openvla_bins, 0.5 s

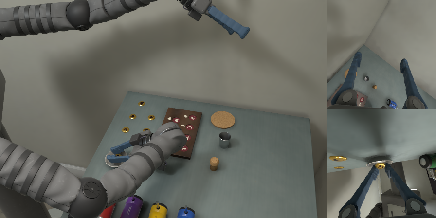R -173 160 1145, -78 28 55, -26 66 -70, 20. L 221 -236 984, 83 52 20, 4 30 -95, 124. Camera 1724, -3 -73 -68

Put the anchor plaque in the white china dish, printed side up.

129 131 131 128 128 128 62 128 128 128 128 128 128 255
